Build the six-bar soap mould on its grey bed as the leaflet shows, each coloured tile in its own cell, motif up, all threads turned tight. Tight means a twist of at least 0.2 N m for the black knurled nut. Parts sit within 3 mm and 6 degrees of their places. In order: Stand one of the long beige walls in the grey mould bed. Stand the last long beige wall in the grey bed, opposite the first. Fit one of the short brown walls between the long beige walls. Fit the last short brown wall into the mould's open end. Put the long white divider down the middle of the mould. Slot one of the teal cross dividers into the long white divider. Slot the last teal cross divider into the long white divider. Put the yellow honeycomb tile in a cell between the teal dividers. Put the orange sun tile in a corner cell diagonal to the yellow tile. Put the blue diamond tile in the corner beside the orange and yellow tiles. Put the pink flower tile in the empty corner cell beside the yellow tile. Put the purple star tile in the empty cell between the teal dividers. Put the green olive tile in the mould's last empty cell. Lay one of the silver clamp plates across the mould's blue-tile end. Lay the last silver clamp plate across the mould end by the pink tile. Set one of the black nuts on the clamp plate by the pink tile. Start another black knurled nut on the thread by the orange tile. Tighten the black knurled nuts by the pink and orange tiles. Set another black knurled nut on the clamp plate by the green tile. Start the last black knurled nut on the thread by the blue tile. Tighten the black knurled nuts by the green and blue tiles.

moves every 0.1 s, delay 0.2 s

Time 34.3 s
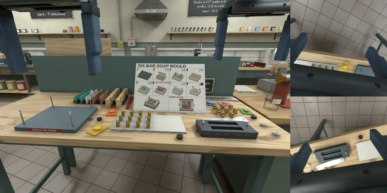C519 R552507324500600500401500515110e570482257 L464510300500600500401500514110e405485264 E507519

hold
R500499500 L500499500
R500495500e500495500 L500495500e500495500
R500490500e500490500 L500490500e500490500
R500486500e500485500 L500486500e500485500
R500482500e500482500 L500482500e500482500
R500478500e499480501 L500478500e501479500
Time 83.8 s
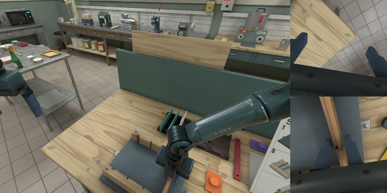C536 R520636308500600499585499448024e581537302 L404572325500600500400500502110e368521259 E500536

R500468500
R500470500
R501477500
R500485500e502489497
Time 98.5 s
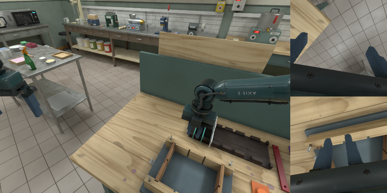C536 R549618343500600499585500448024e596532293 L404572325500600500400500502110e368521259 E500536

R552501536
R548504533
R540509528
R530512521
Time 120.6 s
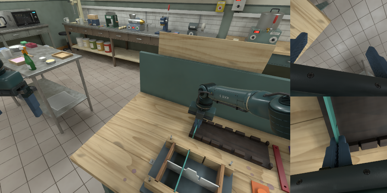C536 R565637370501600500586499448003e579553302 L404572325500600500400500502110e368521259 E500536

R501459499e510473497
R500462495
R500467489
R501477477
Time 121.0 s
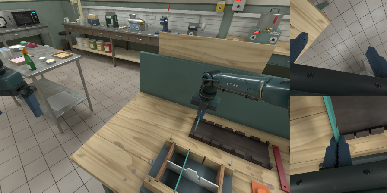C536 R565621370500600500586500448003e584543301 L404572325500600500400500502110e368521259 E500536

R501487464
R501496456
R501499456
R500501466
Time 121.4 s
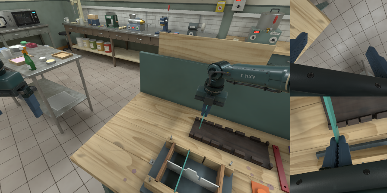C536 R565611360500600500585500448003e594534295 L404573325500600500400500502110e368522259 E500536

R500501478
R500501489
hold
hold
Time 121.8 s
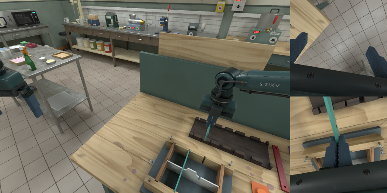C536 R564611346500600500585500448003e604532287 L404573325500600500400500502110e368522259 E500536

hold
B499500497
B498500487
B495501472
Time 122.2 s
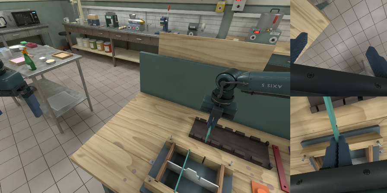C536 R564611345500600500585500448003e605532286 L404573325500600500400500502110e368522259 E500536

B493502457
B491503446
B489503437
B488504431
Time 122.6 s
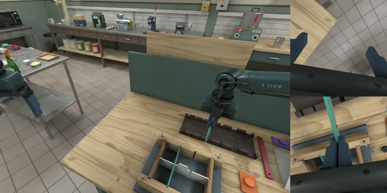C536 R564611345500600500585500448003e603532289 L404573325500600500400500502110e367522257 E500536

B488504427
B488504427
R499500500500499499500 B488504430
B489504437
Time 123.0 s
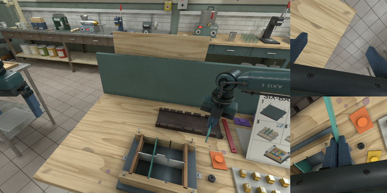C536 R564611345500600500585500448003e603532290 L404573325500600500400500502110e367522256 E500536

B491503445
B493502457
B495501471
B498501486
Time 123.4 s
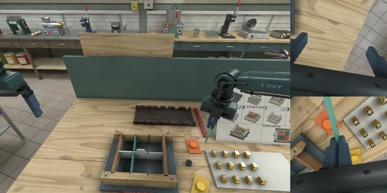C536 R564611345501600500586499449003e603532289 L404573325500600500400500502110e367522257 E500536

hold
hold
hold
hold
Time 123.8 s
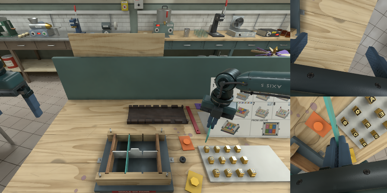C536 R564611345501600500586499449003e605532286 L404573325500600500400500502110e368522259 E500536

R494498498500499500500
R486498496500497500500
R474499493500494500500
R464500489500492500500
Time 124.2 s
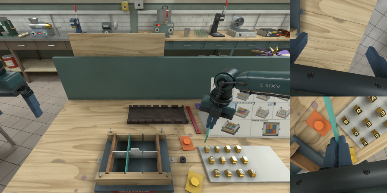C536 R562610344501600500586499450003e604531287 L404573325500600500400500502110e368522259 E500536

R453501485500490500500
R444501483500488500500
R440501483500487501500e468496520
R440500482500487501500
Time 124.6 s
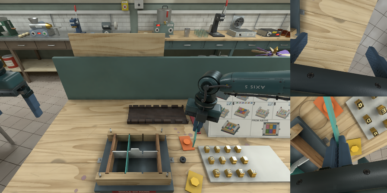C536 R545610340501600500592499461003e599531291 L404573325500600500400500502110e368522259 E500536

R440500482500487501500
R440501482500487500500
R443503483500488500500
R448505484500489501500
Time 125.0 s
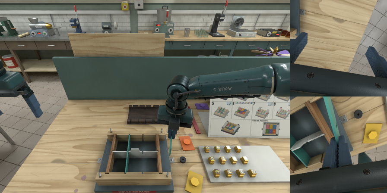C536 R519611332500600500598500480003e584530300 L404573325500600500400500502110e368522259 E500536

R458510488500491501500
R469516491500494501500
R482519494500496500500
R492519498500498500500
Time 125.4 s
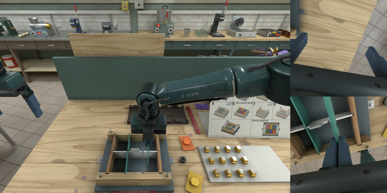C536 R498614327500600500600500495003e567532306 L404573325500600500400500502110e368522259 E500536

R497515500
R499510500
R500505500
hold
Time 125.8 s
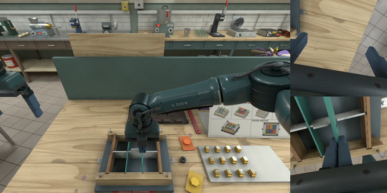C536 R495621326500600500600500498003e561537307 L404573325500600500400500502110e368522259 E500536

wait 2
R500501500
R500502500
R500505500
R500507500
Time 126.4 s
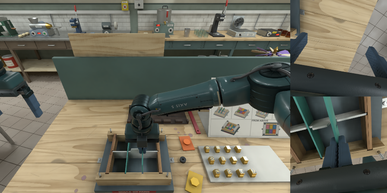C536 R495622326500600500600500498003e561538307 L404573325500600500400500502110e368522259 E500536

R500510500
R500513500
R500517500
R500520500
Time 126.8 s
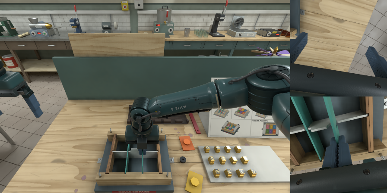C536 R495625326500600500600500498003e561540307 L404573325500600500400500502110e368522259 E500536

R500520500501499500500e494509500
R500518501e495507500
R500512500
R500506500
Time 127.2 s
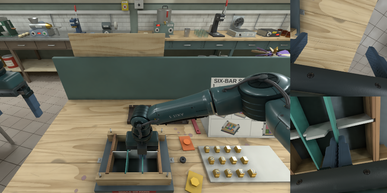C536 R495633326500600500600500498003e559544307 L404573325500600500400500502110e368522259 E500536

R500502500
R500501500
hold
hold
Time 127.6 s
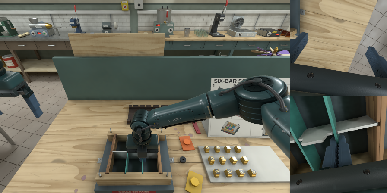C536 R495637326500600500600500499003e558546307 L404573325500600500400500502110e368522259 E500536

R500501500500500500511
hold
hold
hold
R500497500
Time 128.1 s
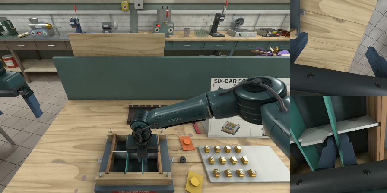C536 R495637326500600500600500499014e558546307 L404573325500600500400500502110e368522259 E500536

R500493500
R500486500
R500477500
R504471499500498500500
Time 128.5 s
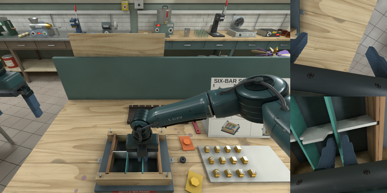C536 R495635326500600500600500499014e558545307 L404573325500600500400500502110e368522259 E500536

R510469497500494500500
R520473493500488500532
R530480489499480500500
R542488486499473500500
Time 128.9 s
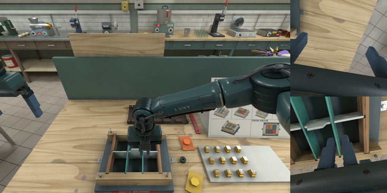C536 R498623325500600501600500505015e563538307 L404573325500600500400500502110e368522259 E500536

R551495484500467500500
R556500481500464499500e552490479
R558501480499462499500e550492475
R554503481499464499500e549497472
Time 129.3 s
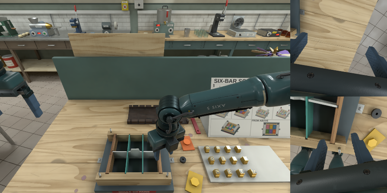C536 R516618318499600500589500546046e580533302 L404573325500600500400500502110e368522259 E500536

R549507484499468500500e542501472
R539514487499475500500
R527520491500482500500
R515526495500489499500
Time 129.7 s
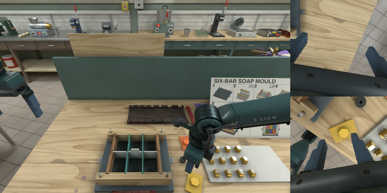C536 R538621310499600500556501583046e601532290 L404573325500600500400500502110e368522259 E500536

R506531498e502523501
R501532500500499500500e499526503
R501528500
R500521500
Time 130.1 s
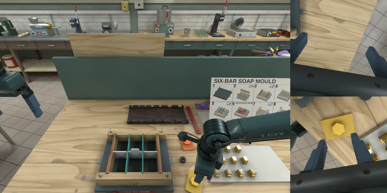C536 R544632308500600499544501590046e606538286 L404573325500600500400500502110e368522259 E500536

R499514500
R500507500
R501503500
hold
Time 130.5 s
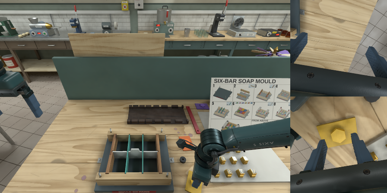C536 R544640308500600500544500590046e604544288 L404573325500600500400500502110e368522259 E500536

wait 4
R499500501
hold
hold
hold
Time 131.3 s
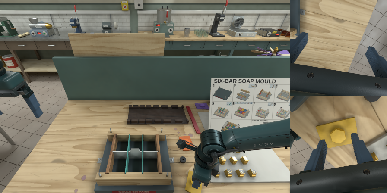C536 R544641308500600500544500590046e604545288 L404573325500600500400500502110e368522259 E500536

R500502499
R500505499
R500508499499500500500
R500509499
R500510499
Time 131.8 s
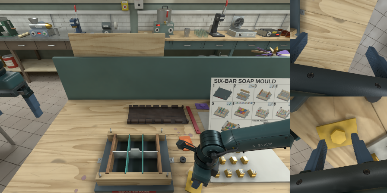C536 R544642308500600500544500590046e604546288 L404573325500600500400500502110e368522259 E500536

R500510500
R500507500
R500504500
R500502500
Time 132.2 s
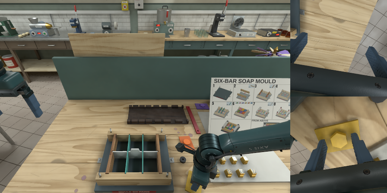C536 R544646307500600499544501590046e603548289 L404573325500600500400500502110e368522259 E500536

hold
hold
R500500500500500500460
R500500500500500500460
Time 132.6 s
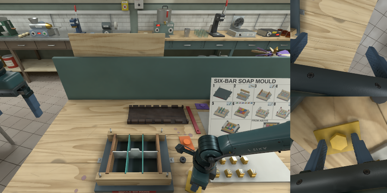C536 R544647307500600499544501590046e602549289 L404573325500600500400500502110e368522259 E500536

R500500500500500500460
hold
hold
hold
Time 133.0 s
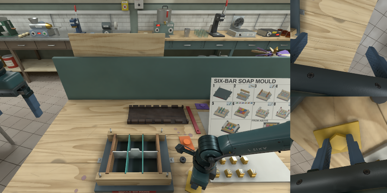C536 R544647307500600499544501590029e602549289 L404573325500600500400500502110e368522259 E500536

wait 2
R500495500
R500489500
R500481500
R500473500
R500464500e506478495
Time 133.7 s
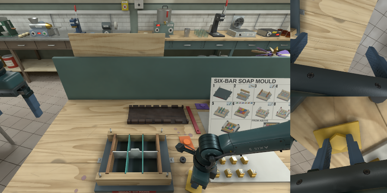C536 R544645307500600499544501590028e603548288 L404573325500600500400500502110e368522259 E500536

R500458500
R496458502500499499500
R490463505500498499500
R479472512499495500500
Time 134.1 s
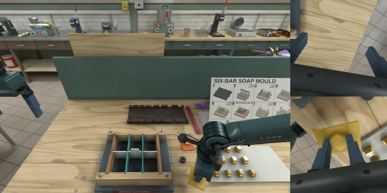C536 R544630308500600499544501590028e606539286 L404573325500600500400500502110e368522259 E500536

R469480519499493500500
R457489525500491500500
R449496530501489500500e451498531
R444500533500488500500
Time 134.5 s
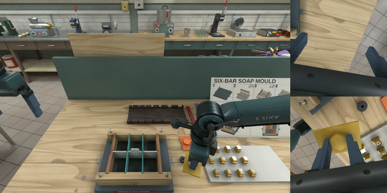C536 R536617313500600498538501592028e601533290 L404572325500600500400500502110e368522259 E500536

R443500534500488501500
R443501533501488501500
R445502533501488501500
R451506530501489501500
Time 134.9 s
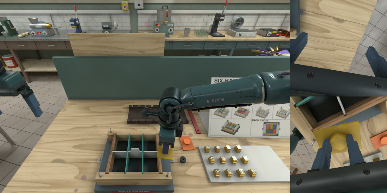C536 R513616327501600498522502598028e578534303 L404572325500600500400500502110e368521259 E500536

R459510525501491500500
R470512518501493500500
R481513512501495500500
R492512507
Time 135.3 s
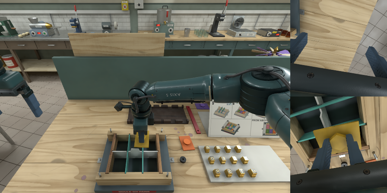C536 R492619340501600499506501600028e556541308 L404572325500600500400500502110e368521259 E500536

R498510503
R500505501
hold
hold
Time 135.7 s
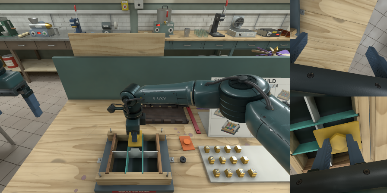C536 R487624343501600499501501600028e548545307 L404572325500600500400500502110e368521259 E500536

hold
R501501500
R501502500499501501500
R501505500
R500506501
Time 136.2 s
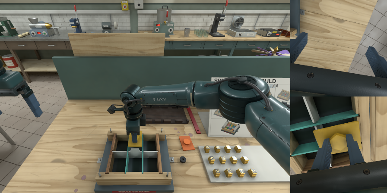C536 R487624343501600499502501600028e548545307 L404572325500600500400500502110e368521259 E500536

R500508500
R500509500
R500510500
R500511500
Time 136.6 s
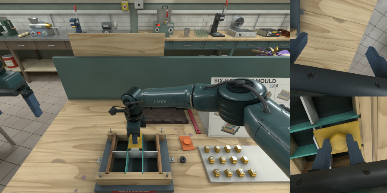C536 R487627343500600499502501600028e548547307 L404572325500600500400500502110e368521259 E500536

R500509500
R500506500
hold
R501501500
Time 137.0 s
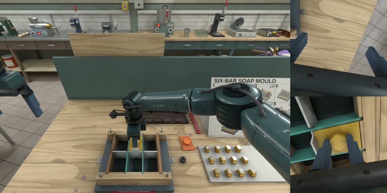C536 R487631343500600499502501600028e547550307 L404572325500600500400500502110e368521259 E500536

hold
hold
R500504500
R500508500
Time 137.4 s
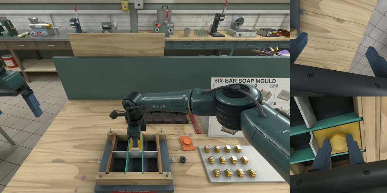C536 R487632343500600499502501600028e547550307 L404572325500600500400500502110e368521259 E500536

R499514500
R499517500
R499518500
R500515500
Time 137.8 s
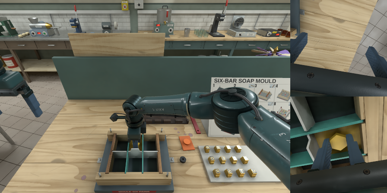C536 R487636343500600498502502600028e546552307 L404572325500600500400500502110e368521259 E500536

R501510500
R500506500
hold
hold
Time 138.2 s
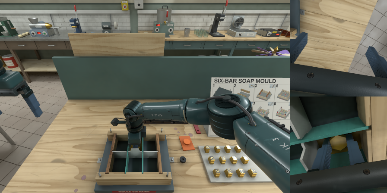C536 R487642343500600499502501600028e545556306 L404572325500600500400500502110e368521259 E500536

R500501500
hold
R500501500500500500511
hold
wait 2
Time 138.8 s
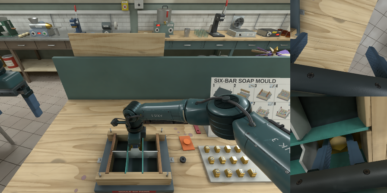C536 R487642343500600499502501600030e545557306 L404572325500600500400500502110e368521259 E500536

hold
R500496500
R500490500
R500481500
R501473500
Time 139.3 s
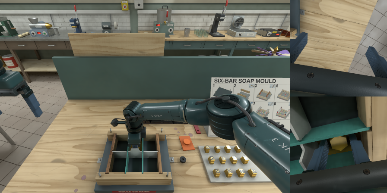C536 R487642343500600499502501600039e545556306 L404572325500600500400500502110e368521259 E500536

R503465500
R505462500499499500508e512474502
R514467502
R525474505500499500500
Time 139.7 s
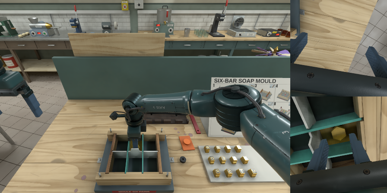C536 R488631343500600499502501600039e548550307 L404572325500600500400500502110e368521259 E500536

R539484507500499500500
R550491510500498500500
R559497511500498500500
R562500512500497500500
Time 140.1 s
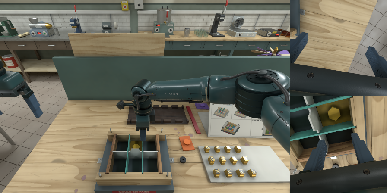C536 R498619345500600499501501600047e559542307 L404573325500600500400500502110e368522259 E500536

R564502512500497500500
R563503512500498500500
R557506510500498500500
R549510509e523502490
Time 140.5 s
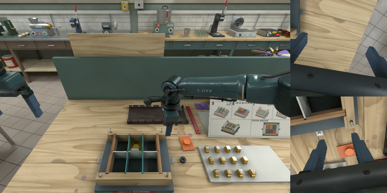C536 R524619349499600500497500600047e579540303 L404573325500600500400500502110e368522259 E500536

R536517507500498499500
R524522505
R512529502
R505532501
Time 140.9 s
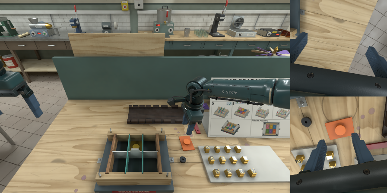C536 R545623353500600500494500600047e589542298 L404573325500600500400500502110e368522259 E500536

R500531500
R499525500
R499517500
R500511500500500500500
